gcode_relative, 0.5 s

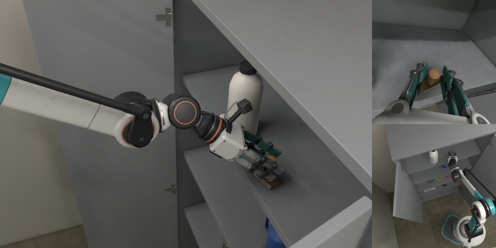R 511 -573 409, 33 -75 -58, -91 -41 0, 42. Camera -158 -683 1050, 70 34 -63, 44 -90 0

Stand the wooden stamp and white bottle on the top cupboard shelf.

G91 G1 X-9.1 Y21.5 Z9.5 A0.0 B0.0 C0.0 S61.9
